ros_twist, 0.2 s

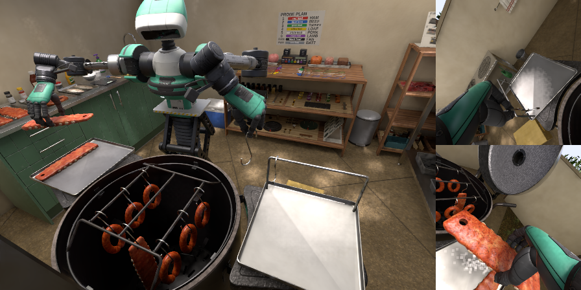R 501 -253 1217, 3 -2 -100, 95 31 2, 62, tips 16 2 125, 21 79 125, 4 79 125, -12 78 122, -28 77 109. L 491 500 1253, -26 3 -97, -24 -97 3, 0, tips 13 -39 125, 17 -48 124, 7 -44 65, -10 -43 58, -22 -41 53. Base. Camera 994 600 1566, -77 -30 -56, -33 94 -6

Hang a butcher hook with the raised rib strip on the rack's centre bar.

right_twist: {linear: {x: 0.099, y: 0.174, z: 0.113}, angular: {x: 0.13, y: -0.01, z: -0.07}}
right_gripper: {position: 0.047}
right_thumb: {thumb_x: 0.000, thumb_y: 0.000, thumb_z: 0.000}
right_index: {index_x: 0.000, index_y: 0.000, index_z: 0.000}
right_middle: {middle_x: 0.000, middle_y: 0.000, middle_z: 0.000}
right_ring: {ring_x: 0.000, ring_y: 0.000, ring_z: 0.000}
right_little: {little_x: 0.000, little_y: 0.000, little_z: 0.000}
left_twist: {linear: {x: 0.047, y: -0.211, z: 0.105}, angular: {x: -0.19, y: -0.28, z: -0.43}}
left_gripper: {position: 0.000}
left_thumb: {thumb_x: 0.004, thumb_y: -0.008, thumb_z: -0.003}
left_index: {index_x: 0.006, index_y: 0.012, index_z: -0.002}
left_middle: {middle_x: 0.000, middle_y: -0.005, middle_z: -0.008}
left_ring: {ring_x: 0.000, ring_y: 0.001, ring_z: -0.008}
left_little: {little_x: 0.000, little_y: 0.000, little_z: 0.000}
cmd_vel: {linear: {x: 0.000, y: 0.000}, angular: {z: 0.00}}
